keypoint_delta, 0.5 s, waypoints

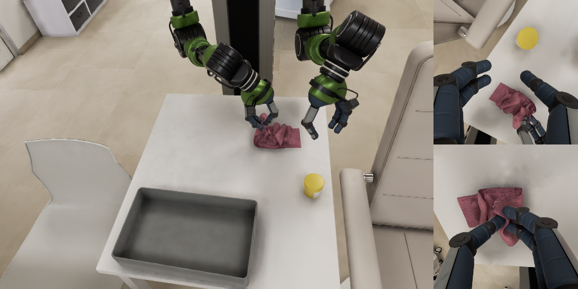R 66 682 665, 13 99 -5, -97 13 19, 0, tips 0 -8 145, 12 4 147, -12 4 147. L 210 594 541, 7 99 -15, -92 1 -39, 40, tips 0 29 146, 12 -28 147, -12 -28 147. Base. Camera 765, -8 75 65, 99 11 0

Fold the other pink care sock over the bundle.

R569516494501499502501499497t500526485i500480489m500481489 L500500500496500498504500502t500500500i500500500m500501500 B500500500
